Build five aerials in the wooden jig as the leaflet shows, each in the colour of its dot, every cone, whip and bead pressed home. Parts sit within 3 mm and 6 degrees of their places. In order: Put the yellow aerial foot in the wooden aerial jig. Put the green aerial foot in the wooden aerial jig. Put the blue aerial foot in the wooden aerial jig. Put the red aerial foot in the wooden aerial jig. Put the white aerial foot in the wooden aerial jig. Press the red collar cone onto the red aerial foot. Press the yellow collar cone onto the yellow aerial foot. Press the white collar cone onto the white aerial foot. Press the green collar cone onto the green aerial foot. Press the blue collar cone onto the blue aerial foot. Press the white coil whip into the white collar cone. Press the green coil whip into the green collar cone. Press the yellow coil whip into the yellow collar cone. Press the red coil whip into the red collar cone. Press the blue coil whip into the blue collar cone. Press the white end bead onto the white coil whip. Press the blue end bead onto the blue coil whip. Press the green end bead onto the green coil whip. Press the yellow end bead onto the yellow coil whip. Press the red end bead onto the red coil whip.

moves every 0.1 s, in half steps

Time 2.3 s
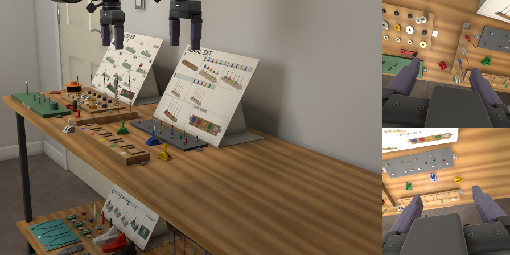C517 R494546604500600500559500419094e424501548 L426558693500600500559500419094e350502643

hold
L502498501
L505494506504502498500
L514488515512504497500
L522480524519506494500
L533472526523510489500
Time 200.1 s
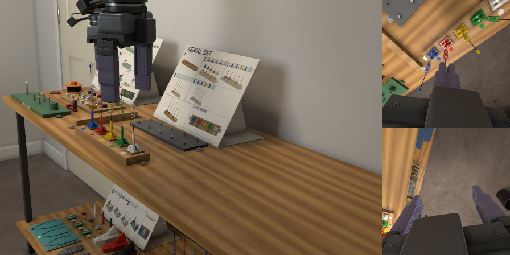C517 R475546446500600500461500408094e390501477 L430566618500600500476500403004e440444677

L500514500
L500514500
L500510500
L500502500
L500496500
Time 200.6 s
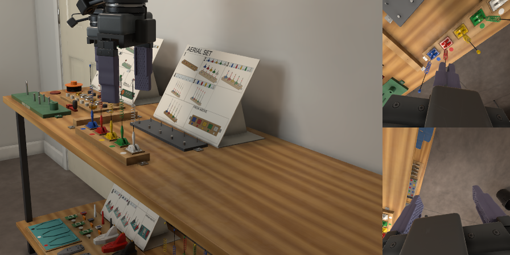C517 R475546446500600500461500408094e390501477 L430566618500600500476500403004e440444677

L500494500
hold
hold
hold
L500504500
L500508500
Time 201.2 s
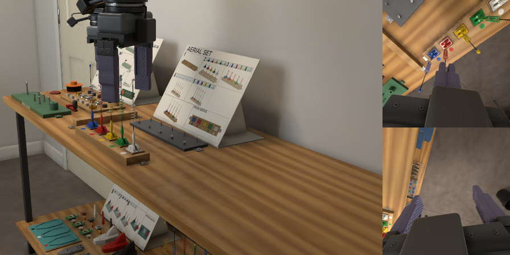C517 R475546446500600500461500408094e390501477 L430566618500600500477500403004e440444677

hold
hold
hold
L500502500500500500520
hold
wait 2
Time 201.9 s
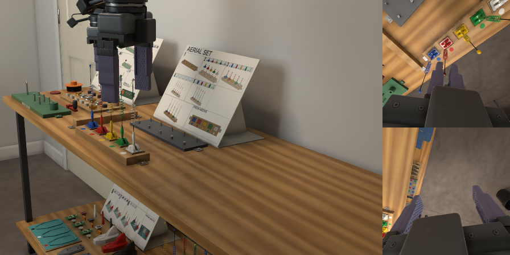C517 R475546446500600500461500408094e390501477 L430566618500600500476500403021e439444677

hold
hold
L500496500
L495472496
L487450491
L461450472
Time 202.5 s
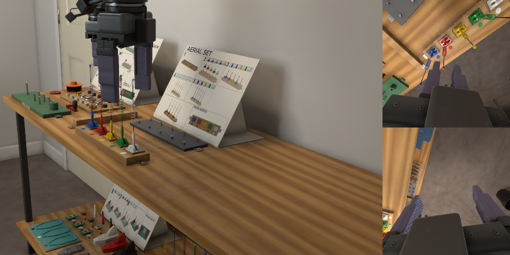C517 R475546446500600500461500408094e390501477 L429561617500600500477500403024e440440678

L437462454
L437474454
L456484468
L479492485
L492498494
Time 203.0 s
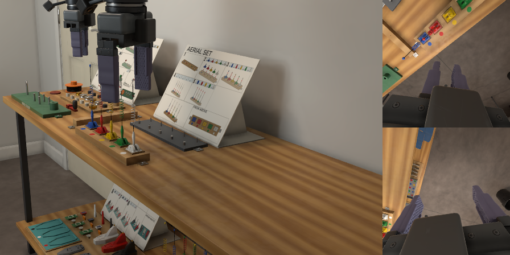C517 R475546446500600500461500408094e390501477 L416554608500600500477500403024e437446678

hold
hold
L500500500
hold
hold
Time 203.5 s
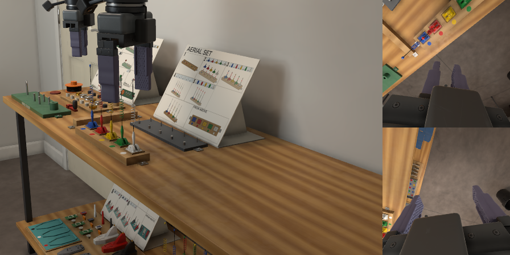C517 R475546446500600500461500408094e390501477 L416554608500600500476500403024e437446678

hold
hold
hold
hold
hold
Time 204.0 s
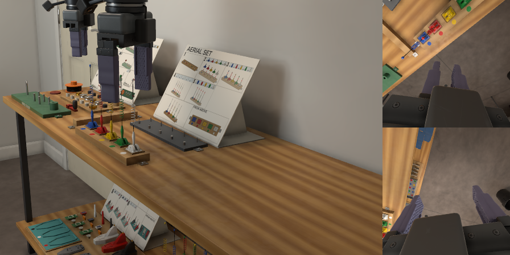C517 R475546446500600500461500408094e390501477 L416554608500600500476500403024e437446678

done
